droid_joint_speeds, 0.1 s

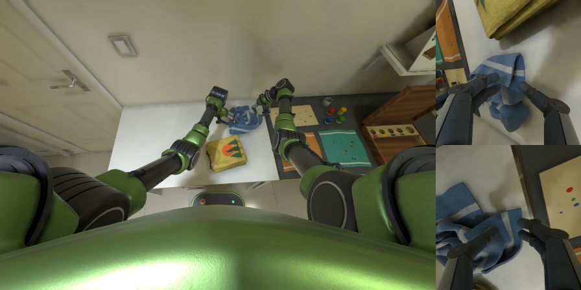R joints 12 37 51 40 -89 88, 679 -279 832, 0 -1 -100, -19 -98 1, 31, tips 0 -24 145, 12 23 146, -12 23 146. L joints -23 31 63 -5 -95 -79, 592 -77 847, -12 -57 -82, 16 80 -58, 30, tips 0 24 145, 12 -23 147, -12 -23 147. Torso joints 643. Base. Head 0 66. Camera 95 -2 1625, 40 0 -91, 0 -100 0

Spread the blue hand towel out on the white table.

[-0.02, 0.09, -0.29, -0.05, 0.17, -0.11, 0.76, 0.000, 0.000, 0.000, 0.000, 0.000, 0.000, 0.000, 0.000, 0.000, -0.05, 0.06, -0.26, 0.00, 0.19, 0.07, 0.76, 0.000, 0.000, 0.000, 0.000, 0.000, 0.000, 0.000, 0.000, 0.000, 0.000, 0.000, 0.000, 0.00, 0.00, 0.00]
